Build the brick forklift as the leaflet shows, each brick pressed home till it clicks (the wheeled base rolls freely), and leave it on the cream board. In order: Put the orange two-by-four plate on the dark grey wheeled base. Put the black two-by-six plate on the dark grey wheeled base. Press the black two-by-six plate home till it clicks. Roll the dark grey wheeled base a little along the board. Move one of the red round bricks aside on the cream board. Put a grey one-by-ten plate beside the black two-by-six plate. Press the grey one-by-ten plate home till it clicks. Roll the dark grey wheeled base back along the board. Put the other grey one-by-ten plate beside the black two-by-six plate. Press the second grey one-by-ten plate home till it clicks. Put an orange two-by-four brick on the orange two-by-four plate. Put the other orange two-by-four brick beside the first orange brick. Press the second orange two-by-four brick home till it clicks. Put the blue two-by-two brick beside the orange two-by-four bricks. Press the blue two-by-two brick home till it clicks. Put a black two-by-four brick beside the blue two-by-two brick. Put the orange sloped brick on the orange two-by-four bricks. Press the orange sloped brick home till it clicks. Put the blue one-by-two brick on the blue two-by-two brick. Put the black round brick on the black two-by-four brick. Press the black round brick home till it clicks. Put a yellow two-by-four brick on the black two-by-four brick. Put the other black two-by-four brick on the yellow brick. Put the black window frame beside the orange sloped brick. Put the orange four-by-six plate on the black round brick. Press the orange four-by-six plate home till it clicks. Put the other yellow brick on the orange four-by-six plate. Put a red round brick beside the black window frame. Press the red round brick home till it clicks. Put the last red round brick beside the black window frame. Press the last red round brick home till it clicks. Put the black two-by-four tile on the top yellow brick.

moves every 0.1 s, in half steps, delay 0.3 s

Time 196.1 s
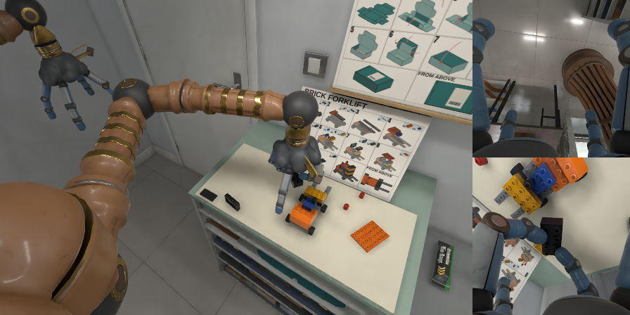C546 R537652366505599515405500532025t500478663i631500668m500523663r368500668e432581382 L364606421500600500596500528196t500610679i610500679m500390679r390500679e298555341

R548520491500454500500
R542524498500464500500
R527520500500480500500
R511516499502492499500
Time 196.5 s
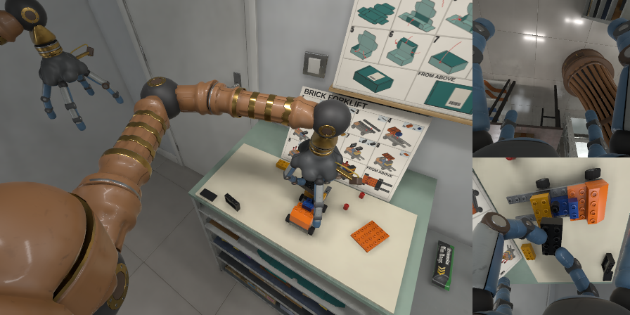C546 R549656363498599515400499493025t500478663i631500668m500523663r368500668e449582382 L364606421500600500596500528196t500610679i610500679m500390679r390500679e298555341

R501508498
R499500498501500498500
hold
R499498498
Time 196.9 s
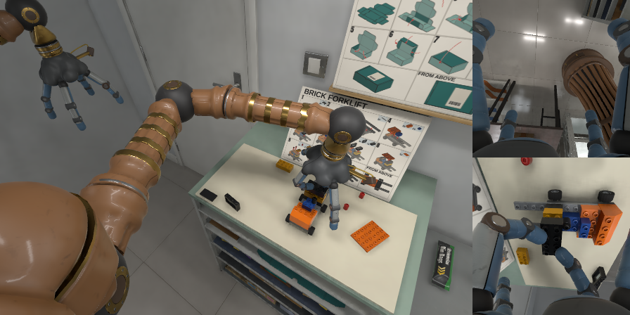C546 R551659363497599516401500486025t500478663i631500668m500523663r368500668e454584381 L364606421500600500596500528196t500610679i610500679m500390679r390500679e298555341

hold
R501500498498498499500
R500502500496498499500
R498504499
R499502498
